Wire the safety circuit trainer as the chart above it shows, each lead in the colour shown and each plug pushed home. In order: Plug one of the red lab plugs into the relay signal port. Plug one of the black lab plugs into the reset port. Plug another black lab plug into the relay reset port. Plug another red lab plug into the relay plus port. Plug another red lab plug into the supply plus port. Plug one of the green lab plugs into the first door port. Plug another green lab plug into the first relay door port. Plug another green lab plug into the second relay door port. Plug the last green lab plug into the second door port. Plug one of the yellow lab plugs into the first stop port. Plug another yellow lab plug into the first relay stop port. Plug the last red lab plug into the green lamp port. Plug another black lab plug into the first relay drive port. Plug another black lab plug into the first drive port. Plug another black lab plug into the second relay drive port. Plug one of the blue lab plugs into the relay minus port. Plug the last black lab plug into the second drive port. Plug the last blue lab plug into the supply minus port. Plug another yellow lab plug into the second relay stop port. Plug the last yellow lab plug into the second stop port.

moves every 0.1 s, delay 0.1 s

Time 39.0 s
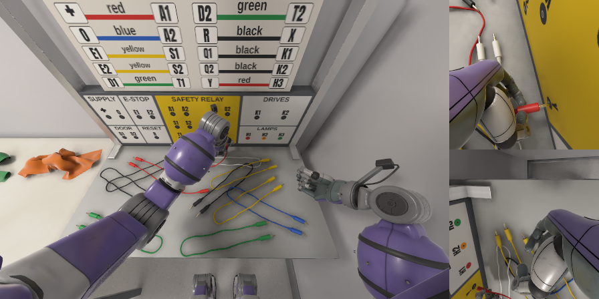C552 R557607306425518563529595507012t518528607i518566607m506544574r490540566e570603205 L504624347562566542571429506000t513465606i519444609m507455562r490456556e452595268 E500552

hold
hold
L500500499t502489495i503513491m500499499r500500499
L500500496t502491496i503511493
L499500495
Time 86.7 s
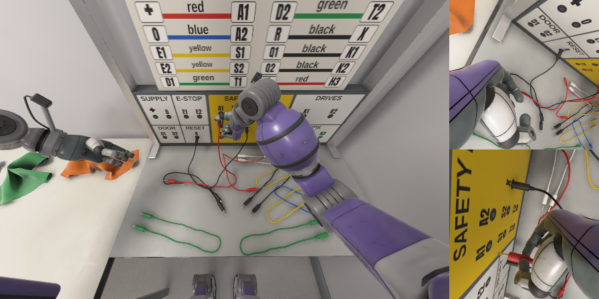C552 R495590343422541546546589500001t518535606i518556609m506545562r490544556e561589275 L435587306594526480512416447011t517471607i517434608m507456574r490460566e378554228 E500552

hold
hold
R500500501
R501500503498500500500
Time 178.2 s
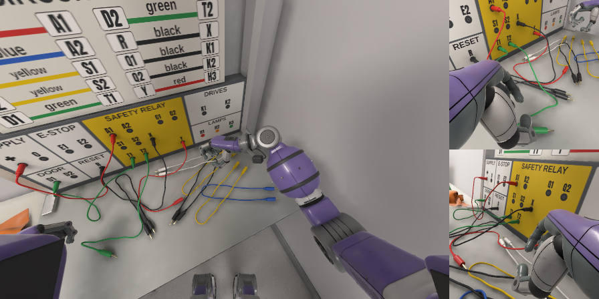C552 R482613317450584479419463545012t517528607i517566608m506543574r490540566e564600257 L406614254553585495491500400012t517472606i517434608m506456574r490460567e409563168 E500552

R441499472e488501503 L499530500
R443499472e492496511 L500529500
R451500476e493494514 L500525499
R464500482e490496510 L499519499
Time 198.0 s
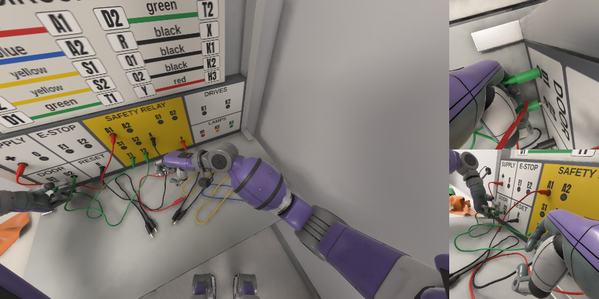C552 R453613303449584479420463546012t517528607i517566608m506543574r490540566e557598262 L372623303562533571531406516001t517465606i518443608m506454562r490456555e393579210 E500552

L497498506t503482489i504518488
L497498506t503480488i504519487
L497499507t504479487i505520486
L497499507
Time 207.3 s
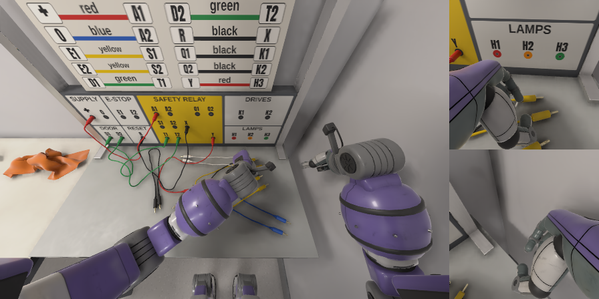C552 R569607314459587526585527545012t517528607i517566608m506543574r490540566e583601229 L529628325550585519536500407012t517472606i518434607m507457574r490460566e452604251 E500552

hold
L501501500t500497500i500502500
L506505503502501502500t500498499
L512510505503503504500t501493497i501506497m500500498r500500498
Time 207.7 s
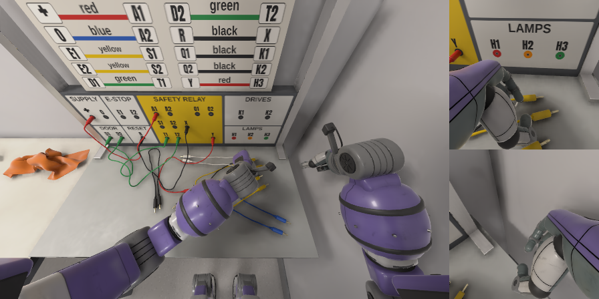C552 R568607314459587526585527545012t517528607i517566608m506543574r490540566e583601229 L529629325549585519535501406010t517471606i518435607m507457574r490460566e453604251 E500552

L514514506503503504500t500501500i500501500m500500501r500501500
L512516505t500497499i500504499m500500499r500500499
L508516503t500502502i500499502m500500501r500500501
L504514501t500499500i500502500r500499500
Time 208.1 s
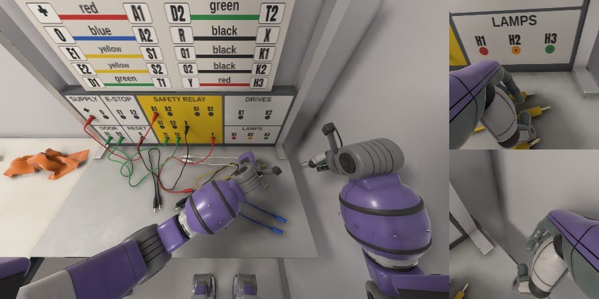C552 R568607314459587526585527545012t517528607i517566608m506543574r490540566e583600229 L534635328546586521532505406005t518468605i518439607m507457573r490460565e457603252 E500552

L501509500t500502501i500498501r500500501
hold
hold
Lm499499501
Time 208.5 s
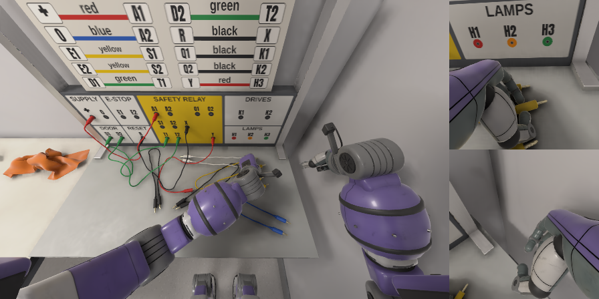C552 R568607314459587526585527545012t517528607i517566608m506543574r490540566e583601229 L535638328546586521532505406006t518468605i518437608m507457574r490460566e458603252 E500552

Lt499501501
Lt499498501i500503500
Lt499496501i500505500
Lt500496501i500505500
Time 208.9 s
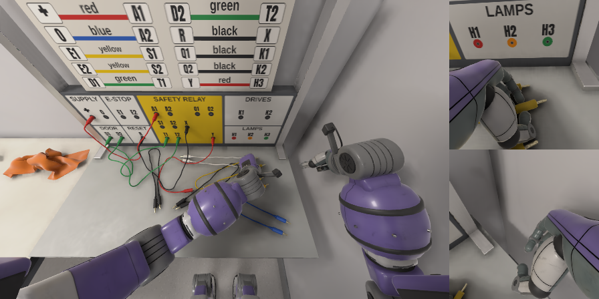C552 R568607314459587526585527545012t517528607i517566608m506543574r490540566e583601229 L535638328546586521532505406006t518468606i518437608m506456574r490460566e458603252 E500552

Li501505500
Lt500502500i500501499
Lt501493496i502509495m501500498r500500498
Lt501485491i503516490m501500497r500500497
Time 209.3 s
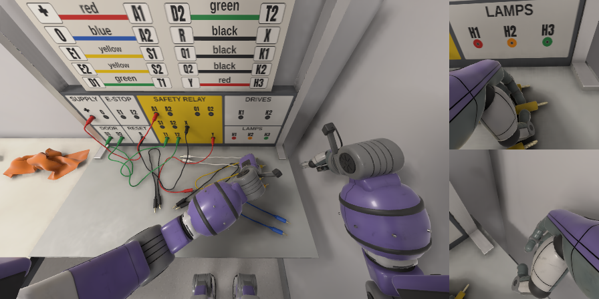C552 R568607314459587526585527545012t517528607i517566608m506543574r490540566e583601229 L535638328546586521532505406002t518466606i518441608m506456574r490460566e458603252 E500552

Lt502481489i504519488m500500497r500500497
Lm500500497r500500497
Lt502481489m500500497r500500497
Lt502481488m500500497r500500497
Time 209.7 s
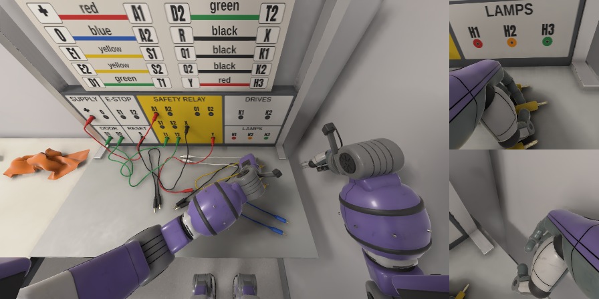C552 R568607314459587526585527545012t517528607i517566608m506543574r490540566e583601229 L535638328546586521532505406000t518464606i518443608m506456570r490460562e458603252 E500552

Lm500500497r500499497
hold
Li504519487m500500497r500499497
hold
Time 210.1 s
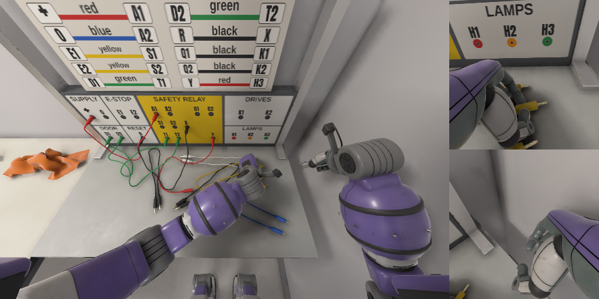C552 R568607314459587526585527545012t517528607i517566608m506543574r490540566e583601229 L535638328546586521532505406000t518464606i518442608m506456566r490459558e458603252 E500552

Lm500500497r500499498
hold
L500499500
L500487496498499500500
L501472492496498499500t502483490i504517489m500499499r500499499e501499503
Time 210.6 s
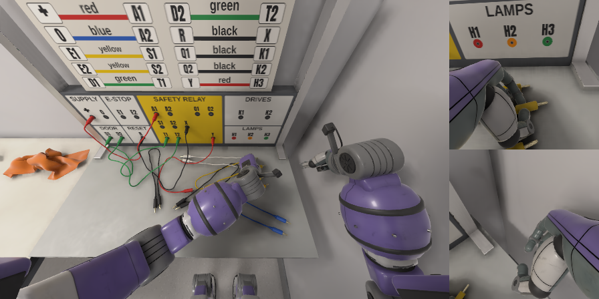C552 R568607314459587526585527545012t517528607i517566608m506543574r490540566e583601229 L535638328546587520533505406000t518464606i519442608m507456563r490458556e458603252 E500552

L503457487495499498500t501486492i503515491e502498506
L504449484495502498500t502484490i504517489e504497507
L505442481495507496500t502482489i504518488e504496509
L505438479497511495500t502481488i504519487e503494512
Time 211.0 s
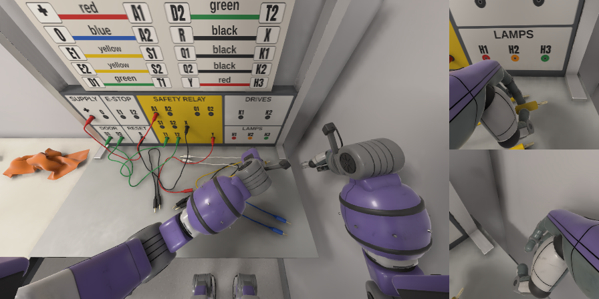C552 R568607314459587526585527545012t517528607i517566608m506543574r490540566e583600229 L536622323548586516533499406000t518464606i518443608m506455562r490457555e459602254 E500552

L504439478498514495500e502493515
L504440478498516494500e496488525
L502441478497518493500e485478540
L499440476496518492500e477468550
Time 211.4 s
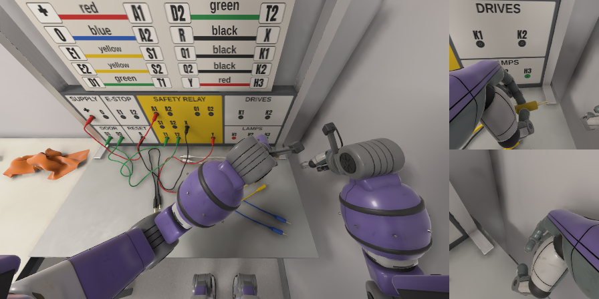C552 R568607314459587526585527545012t517528607i517566608m506543574r490540566e583600229 L538592312558581500511493401000t518464606i519443608m506455562r490457555e456596266 E500552

L493444476493516492500e474463549
L487446476490515493500e473459545
L482459481489509495500e474464533
L480471486489504497500e476471522
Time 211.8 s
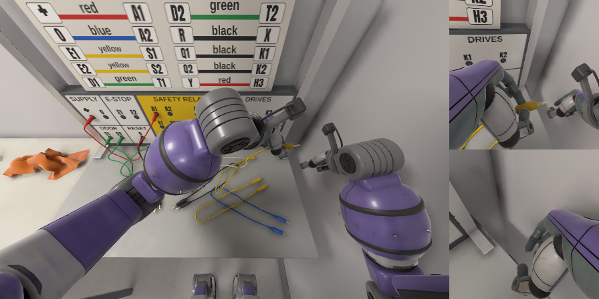C552 R568607314459587526585527545012t517528607i517566608m506543574r490540566e583601229 L535569301564574479489483402000t518464606i519443608m506455562r490457555e446581283 E500552

L487486492493502499500e485484511
hold
Lt502483489i503517488
L500499501499500500500t501488493i502513492
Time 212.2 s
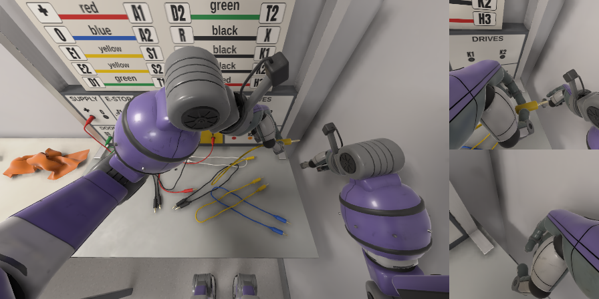C552 R568607314459587526585527545012t517528607i517566608m506543574r490540566e583600229 L531564298565571472486475404000t518464606i519443608m506455562r490457555e442577286 E500552

Lt501492496i502509495m500499499r500500499
L500500500t501492495
Lm500500501r500500501
Li499509495m500501501r500500501
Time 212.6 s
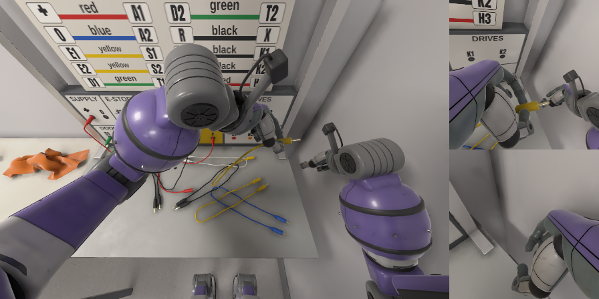C552 R568607314459587526585527545012t517528607i517566608m506543574r490540566e583600229 L531564298565571472486474404001t518465606i521443608m506454561r490457555e442577286 E500552

hold
hold
hold
hold
